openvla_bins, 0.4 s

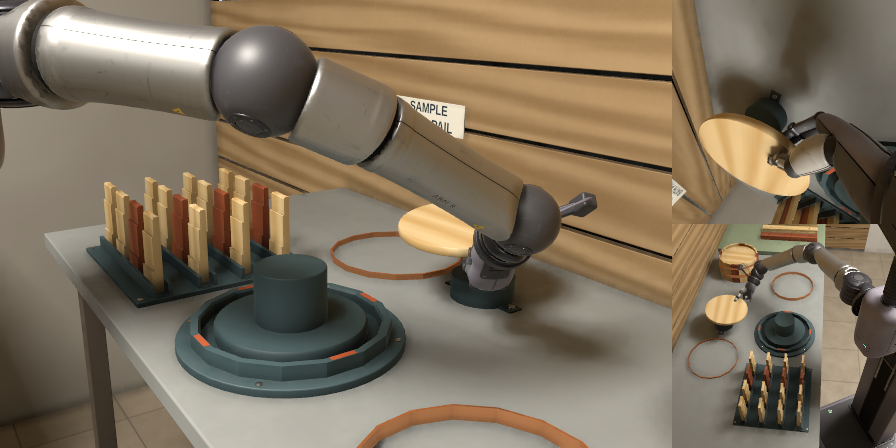R 188 28 887, -6 -34 94, 0 94 34, 5, tips 12 30 104, 20 47 105, 6 48 104, -8 34 49. Base. Camera 380, 0 -96 -29

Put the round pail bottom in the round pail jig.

65 128 93 128 78 113 0 128 128 128 128 128 128 128 129 129 128 129 127 128 128 128
